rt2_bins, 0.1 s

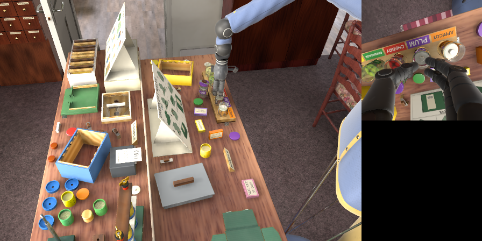R 667 -511 897, 0 -1 -100, -20 98 -1, 14, tips 0 -19 176, 15 18 178, -15 17 178. Base. Camera 380 728 1956, 26 -65 -72, -93 -38 0

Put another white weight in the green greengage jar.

0 128 130 133 128 128 128 231 128 128 128 128 128 128 128 128 128 128 128 128
